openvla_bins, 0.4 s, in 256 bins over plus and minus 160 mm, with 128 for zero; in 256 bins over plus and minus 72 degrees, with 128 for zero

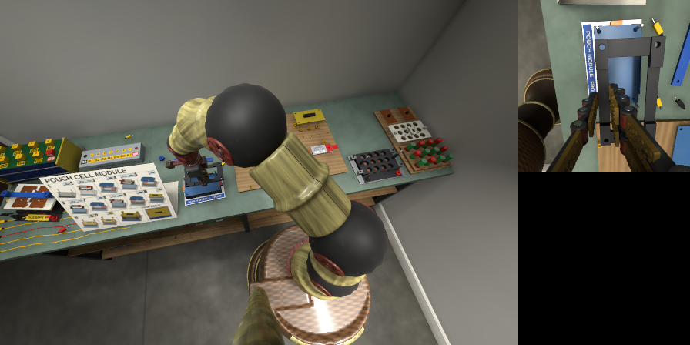R -240 34 866, 1 45 89, -21 -87 44, 17. Camera 942, 0 -45 -89

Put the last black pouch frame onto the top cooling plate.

111 144 142 128 128 128 18
